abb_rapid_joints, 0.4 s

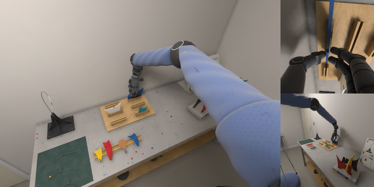R joints 85 15 -127 45 -49 33 -57, 1004 -175 91, -3 24 -97, -99 -17 -1, 9, tips 0 -16 176, 15 18 178, -15 14 178. Torso joints 900. Base. Head -15 43. Camera 141 -27 920, 70 -19 -69, -26 -97 0
MoveAbsJ [85.1,14.9,-126.6,45.3,-48.9,33.3,-57.4], vmax, fine, tool0;
g_MoveTo 8.5;
Set_thumb [0.0,-15.5,176.5];
Set_index [15.2,17.5,177.8];
Set_middle [-15.2,13.5,178.0];
Set_torso [900.0];
Set_base [0.0,0.0,0.0];
Set_head [-14.9,43.0];

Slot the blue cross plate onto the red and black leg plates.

MoveAbsJ [84.8,14.0,-127.3,44.0,-49.5,34.2,-57.7], vmax, fine, tool0;
g_MoveTo 4.1;
Set_thumb [0.0,-14.7,176.7];
Set_index [15.2,11.2,177.8];
Set_middle [-15.2,13.3,178.0];
Set_base [0.0,-0.1,0.0];
